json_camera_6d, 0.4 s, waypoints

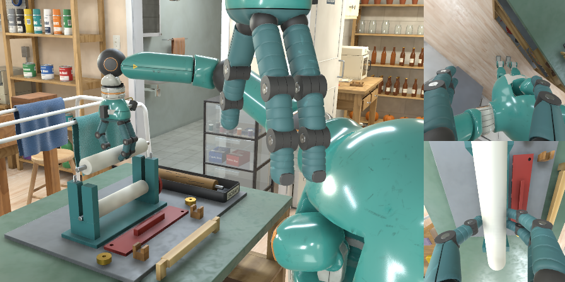R -252 31 1167, -2 96 27, 88 14 -46, 35, tips 0 -26 145, 12 26 146, -12 26 147. L 38 -6 361, -2 96 27, -27 -26 93, 126, tips 0 75 145, 12 -74 147, -12 -74 147. Base. Camera 1416, 1 -96 -27
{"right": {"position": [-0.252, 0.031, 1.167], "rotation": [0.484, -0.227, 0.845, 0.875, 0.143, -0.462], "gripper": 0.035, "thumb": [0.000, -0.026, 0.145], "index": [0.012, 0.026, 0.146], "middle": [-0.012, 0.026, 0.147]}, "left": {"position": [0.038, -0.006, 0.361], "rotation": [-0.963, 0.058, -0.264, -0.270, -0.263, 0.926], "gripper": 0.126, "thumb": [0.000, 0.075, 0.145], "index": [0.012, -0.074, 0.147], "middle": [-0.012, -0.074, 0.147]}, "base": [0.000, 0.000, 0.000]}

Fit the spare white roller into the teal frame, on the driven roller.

{"right": {"position": [-0.255, 0.063, 1.177], "rotation": [0.484, -0.228, 0.845, 0.875, 0.147, -0.462], "gripper": 0.020, "thumb": [0.000, 0.008, 0.129], "index": [0.012, -0.002, 0.136], "middle": [-0.012, -0.002, 0.136]}, "left": {"position": [0.038, -0.006, 0.361], "rotation": [-0.963, 0.058, -0.264, -0.270, -0.263, 0.926], "gripper": 0.126, "thumb": [0.000, 0.075, 0.145], "index": [0.012, -0.074, 0.147], "middle": [-0.012, -0.074, 0.147]}, "base": [0.000, 0.000, 0.000]}
